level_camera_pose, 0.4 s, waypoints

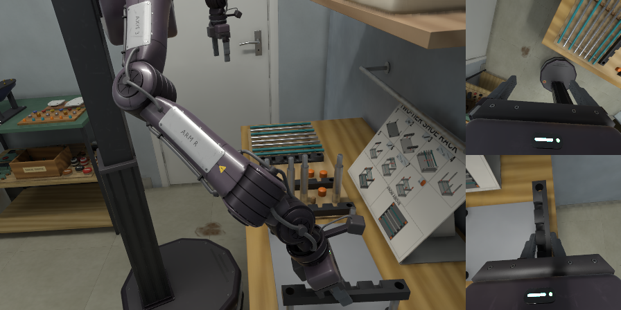R 161 535 404, 48 88 0, 0 0 -100, 28. L -69 300 1336, 0 100 0, 39 0 -92, 110. Base. Camera 634, -4 49 87, 100 8 0
R540634351548588500500500400028 L483575584500600500539500408110 B500500500

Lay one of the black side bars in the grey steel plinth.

R540639351548588500500500400021
